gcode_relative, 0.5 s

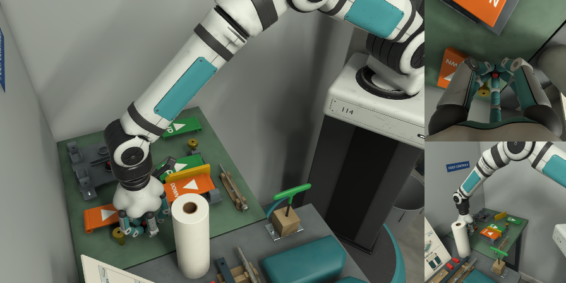R 589 -333 40, -1 0 -100, 87 49 0, 17, tips 0 -16 145, 15 -5 144, 10 13 145, -9 14 145, -16 -5 145. Base. Camera 918 59 754, -61 -40 -69, -54 84 0

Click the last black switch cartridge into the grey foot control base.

G91 G1 X-41.7 Y-81.1 Z32.8 A0.0 B-0.1 C-14.5 S21.7
